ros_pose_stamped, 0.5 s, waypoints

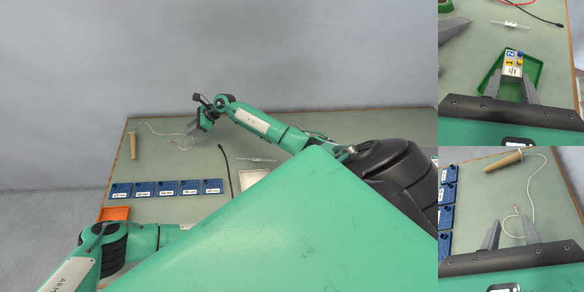R 654 -263 112, 40 62 -67, 84 -54 0, 38. L 112 -351 26, -30 -82 -49, -94 34 0, 34. Base. Head -35 54. Camera 115 -45 766, 48 -34 -81, -57 -82 0
right_pose: {position: {x: 0.6538, y: -0.2627, z: 0.1117}, orientation: {x: -0.802, y: -0.439, z: -0.355, w: 0.193}}
right_gripper: {position: 0.0383}
left_pose: {position: {x: 0.1119, y: -0.3506, z: 0.0264}, orientation: {x: 0.498, y: -0.706, z: 0.288, w: 0.413}}
left_gripper: {position: 0.0343}
base: {forward: 0.0000, left: 0.0000, turn_left: 0.000}
head: {pan: -0.610, tilt: 0.942}

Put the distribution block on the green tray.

right_pose: {position: {x: 0.6538, y: -0.2626, z: 0.1117}, orientation: {x: -0.802, y: -0.439, z: -0.355, w: 0.193}}
left_pose: {position: {x: 0.1119, y: -0.3505, z: 0.0232}, orientation: {x: 0.498, y: -0.705, z: 0.290, w: 0.413}}
left_gripper: {position: 0.0243}
